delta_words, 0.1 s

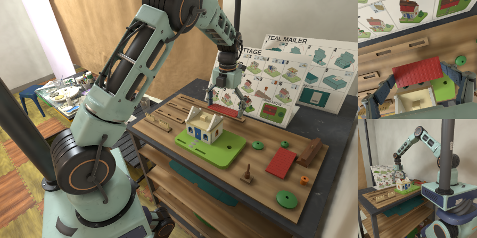R 138 504 690, -4 100 -5, 75 0 -66, 131. Base. Camera 598, -7 61 79, 99 11 0

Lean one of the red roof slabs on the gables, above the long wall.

R left 19 up 35 near 9 tipnear 7 tipleft 6 close 9
